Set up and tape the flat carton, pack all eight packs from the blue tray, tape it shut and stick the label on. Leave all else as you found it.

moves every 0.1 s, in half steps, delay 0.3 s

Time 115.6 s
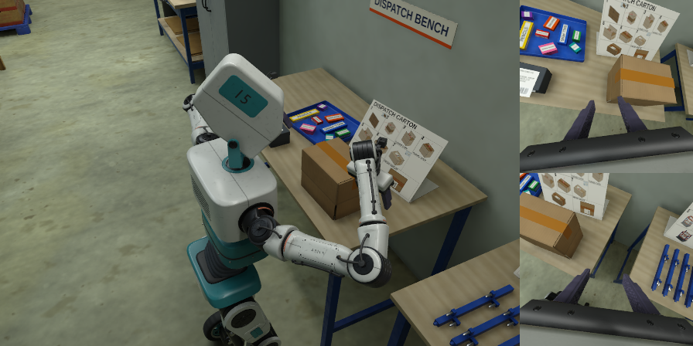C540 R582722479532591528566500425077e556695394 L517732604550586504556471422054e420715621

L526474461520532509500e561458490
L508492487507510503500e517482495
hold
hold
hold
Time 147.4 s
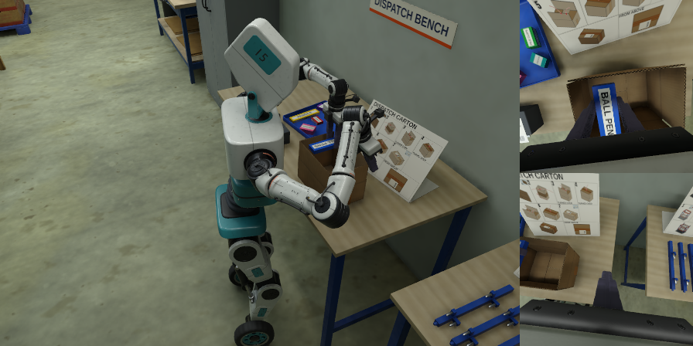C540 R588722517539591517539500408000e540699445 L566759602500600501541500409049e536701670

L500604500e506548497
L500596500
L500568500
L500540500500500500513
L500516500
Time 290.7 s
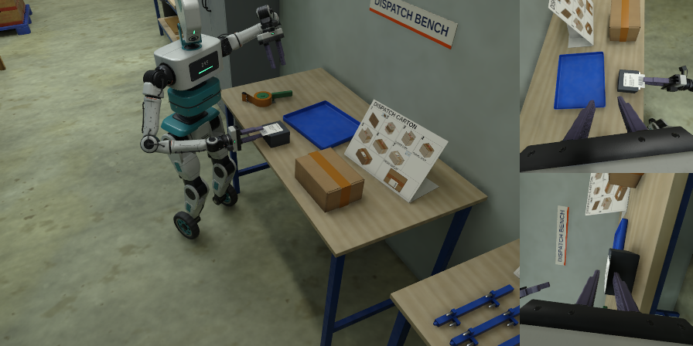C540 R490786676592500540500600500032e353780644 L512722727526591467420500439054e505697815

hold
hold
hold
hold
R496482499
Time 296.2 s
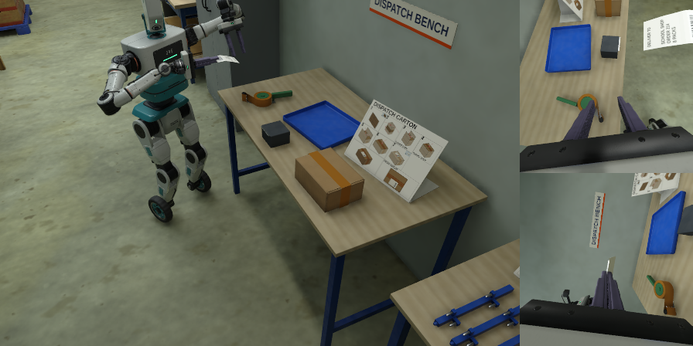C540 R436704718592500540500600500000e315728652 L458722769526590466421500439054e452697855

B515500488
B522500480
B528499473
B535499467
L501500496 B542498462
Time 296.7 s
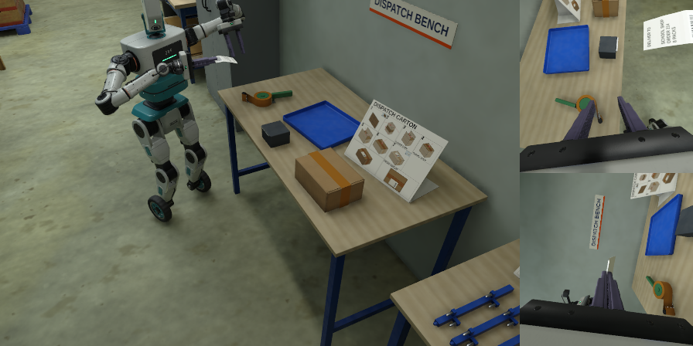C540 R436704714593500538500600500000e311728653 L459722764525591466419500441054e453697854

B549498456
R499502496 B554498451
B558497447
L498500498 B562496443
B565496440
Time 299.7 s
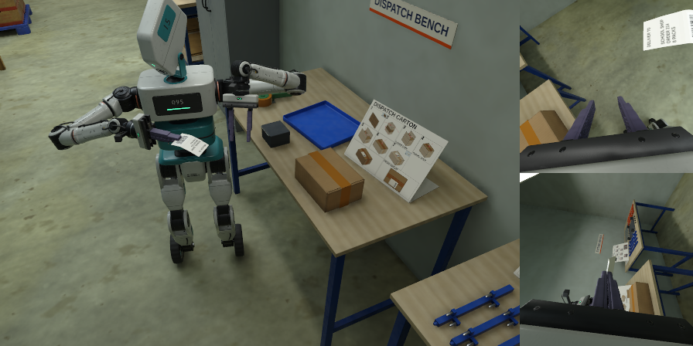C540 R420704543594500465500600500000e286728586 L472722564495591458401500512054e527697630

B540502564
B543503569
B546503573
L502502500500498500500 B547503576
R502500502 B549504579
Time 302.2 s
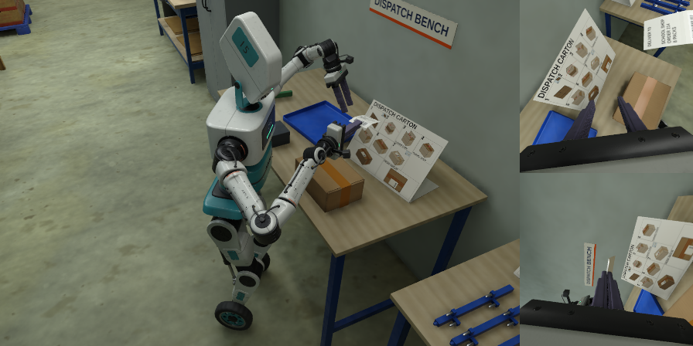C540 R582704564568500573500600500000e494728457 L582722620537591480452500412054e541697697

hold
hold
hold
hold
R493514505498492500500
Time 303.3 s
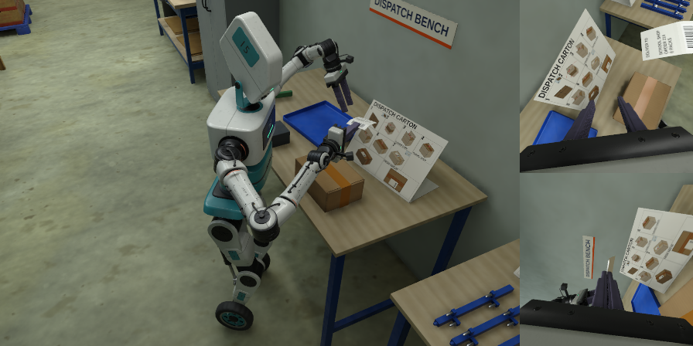C540 R580708566561501579500600498000e493722455 L582722620537591480451500413054e541697698

R481534511496476501500e509574517
R470560517494462501500e513596528
R460580518494452501500e520592539
R454588519496444501500e530576546
R451596520494440499500e543556552
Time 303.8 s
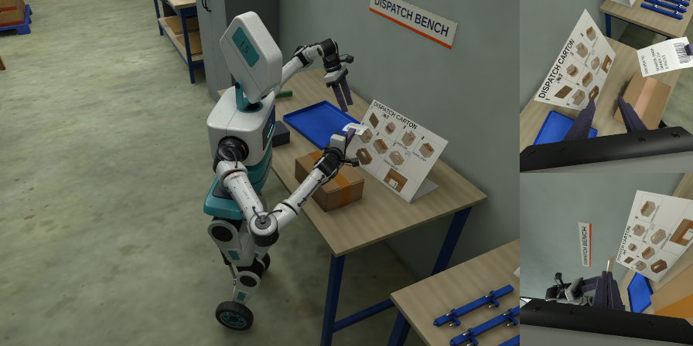C540 R577716568547504588500600496000e493731456 L582722620537591479451500413054e541697698

R449600520492438499500e554538558
R446602519492436501500e561524563
R446604515490436502500
R449598510490440502500
R468562505494460501500
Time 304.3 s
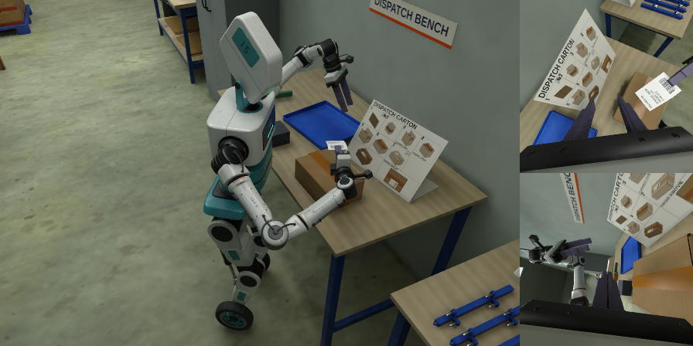C540 R565741573496509600503600491000e503751470 L582722620537591480451500413054e541697698

R488522502
R498504500496498499500
hold
R500502500
R499514496
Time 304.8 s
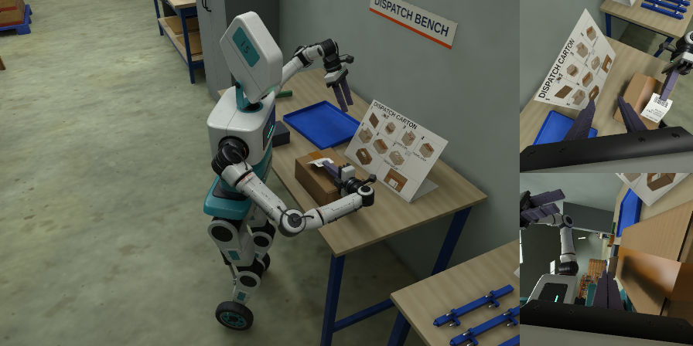C540 R555760575456512589506599489000e515754485 L582722620537591480451500413054e541697698

R499528494500502500500
R501534492493502497500
R504530489489502494500
R506524489487500492500
R505522491485500494500
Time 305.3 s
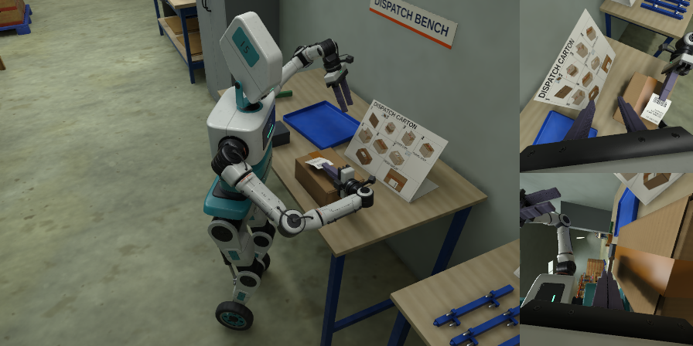C540 R554764575456514589506599487000e515754485 L582722620537591480451500413054e541697698

R503520493487500494500
R501518496491500495500
R502512498493500497500
R502506498495500497500
hold
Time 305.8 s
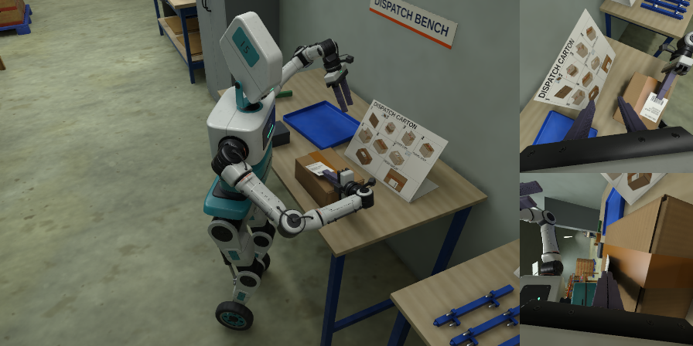C540 R555771572458527587512596476000e515753483 L582722620537591480451500413054e541697698

R502502500498500500512
hold
hold
hold
R502502498
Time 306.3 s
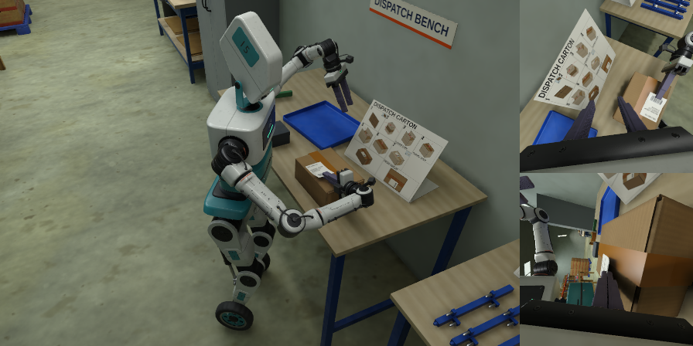C540 R556772572458531586513595472000e515752483 L582722620537591480451500413054e541697698

R504498489
R511494478
R517490465e505484493
R518488463e505480493
R513472470e505480491
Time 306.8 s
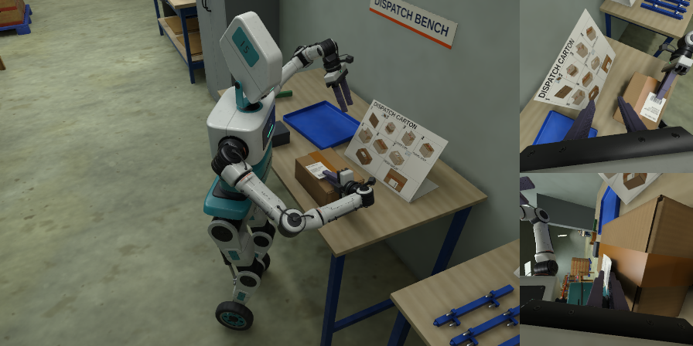C540 R556772571458531586513595472012e515752483 L582722620537591479451500413054e541697698

R507456483e505478491
R505464491
hold
hold
hold
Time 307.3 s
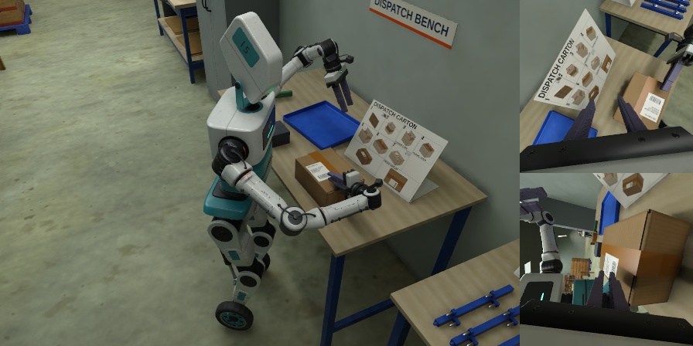C540 R560765563459531586513595472012e517746481 L582722620537591480451500413054e541697698

R483506533493500495497
R468512566485500492495
R464514577480500491500
R464514577482500491500
R464514577482500491495
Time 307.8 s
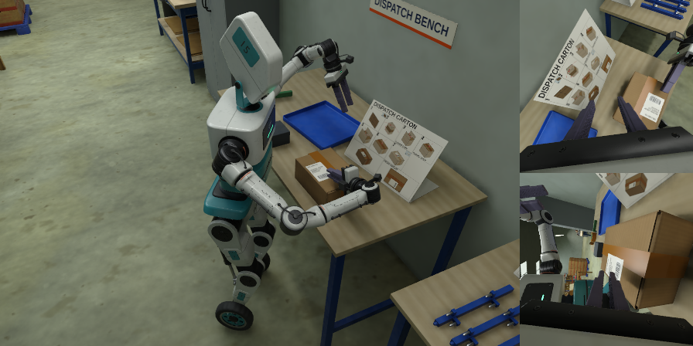C540 R558765568459535584516594468012e517746480 L582722620537591480451500413054e541697698

R467516572482500491500e519486515
R476522550487502494500
R486532527493502497500
R496538511
R498540502
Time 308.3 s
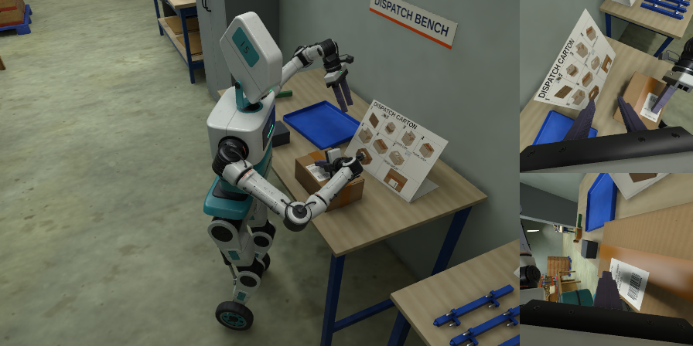C540 R548769588463553576523585452000e520744483 L582722620537591480451500413054e541697698

R500528500
R502520500
R502498500
R503476493
R517476467
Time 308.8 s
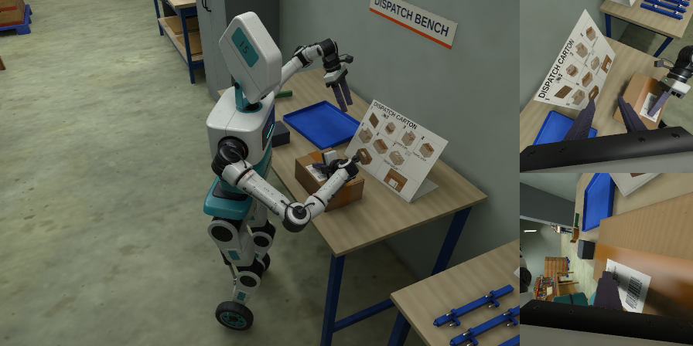C540 R547774590464553577524585453000e520747485 L582722620537590480451500413054e541697698

R527494441
R521512456
R508524485
R500528500e498504500
R498526502
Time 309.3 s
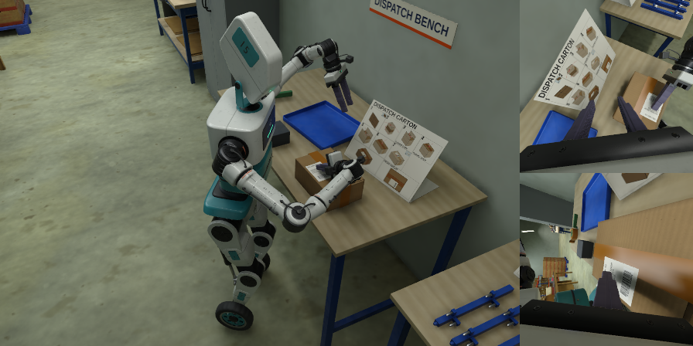C540 R551772582464554576523584451000e519744482 L582722620537591480451500413054e541697698

R498526500
R498520500
R500498502
R501476496
R515476467
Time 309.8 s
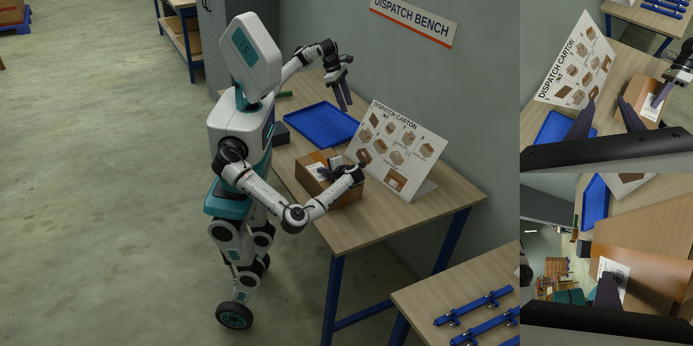C540 R551774581464553577523585453000e518745482 L582722620537590480451500413054e541697698

R527494443
R519514456
R508524485
R500528500
R498526502
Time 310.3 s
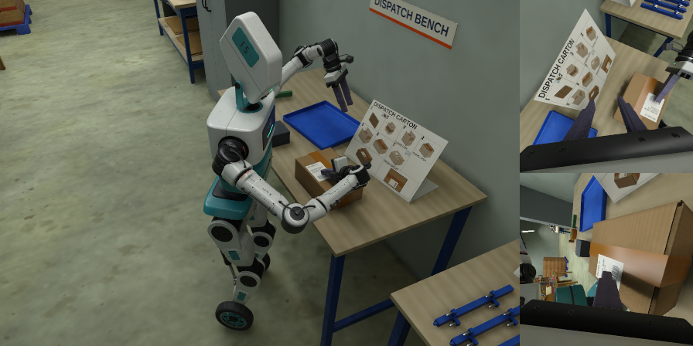C540 R555772573464554576523584451000e518743480 L582722620537591480451500413054e541697698

R498526502
R498520502
R498498502
R500470500496500499510e507476495
R505440491498500498507
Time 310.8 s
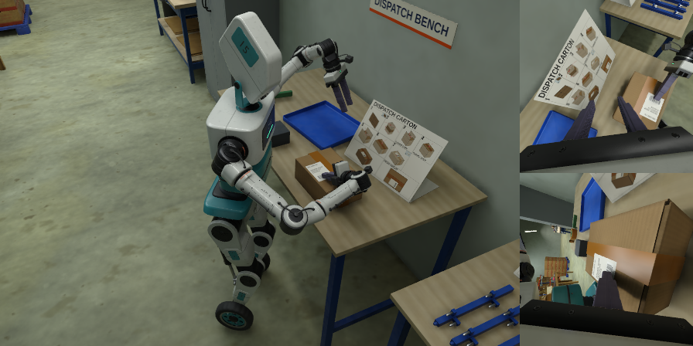C540 R555774573464553577524585453000e517745480 L582722620537590480451500413054e541697698

R509424478498500500537
R517420465
R523418456500498500540
R523420452500498500540
R521424454500500500540
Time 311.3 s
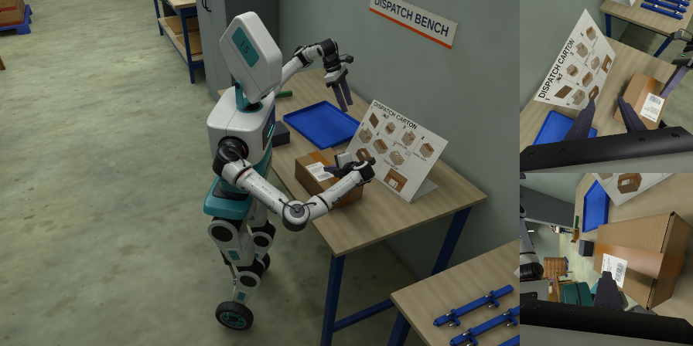C540 R557761569464555576523584451003e519738478 L582722620537591479451500413054e541697698

R513454470500500500528
R505486491
hold
hold
R500500500
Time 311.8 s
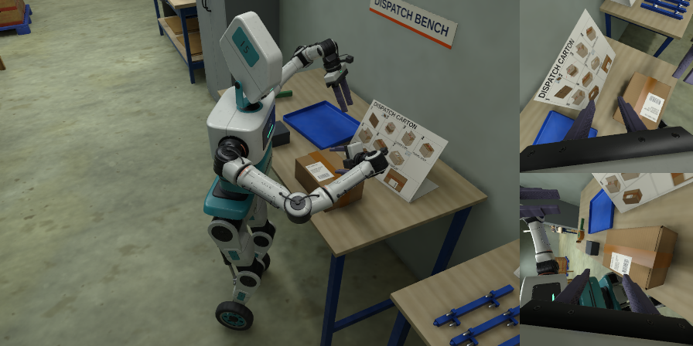C540 R562744559464555575524584451077e521728478 L582722620537591480451500413054e541697698

hold
hold
hold
hold
hold
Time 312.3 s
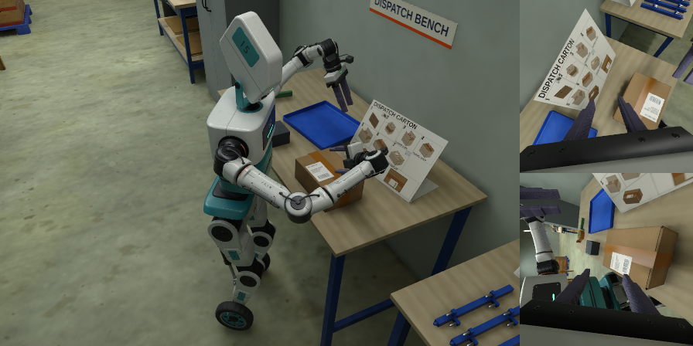C540 R562744559463555575524584451077e521728478 L582722620537591480451500413054e541697698

hold
hold
hold
hold
hold
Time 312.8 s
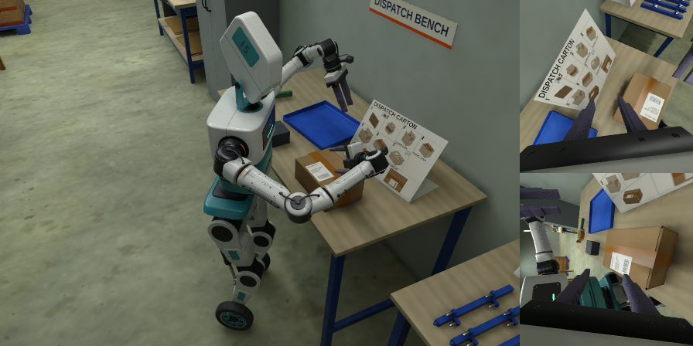C540 R562744559463555575524584451077e521728478 L582722620537591480451500413054e541697698

done
